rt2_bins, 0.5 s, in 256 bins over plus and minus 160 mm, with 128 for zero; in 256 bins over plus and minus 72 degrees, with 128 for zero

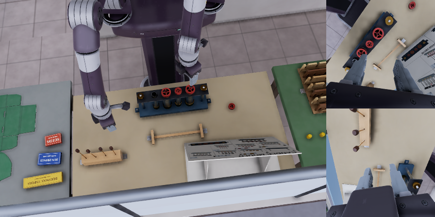R 468 -269 1061, 0 1 -100, -97 -26 0, 39. L 341 62 1133, 0 0 -100, 86 51 0, 57. Base. Camera 921 -52 2162, -41 0 -91, 12 99 -5

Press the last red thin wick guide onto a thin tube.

0 158 53 113 128 128 128 150 132 196 64 128 128 128 100 128 128 128
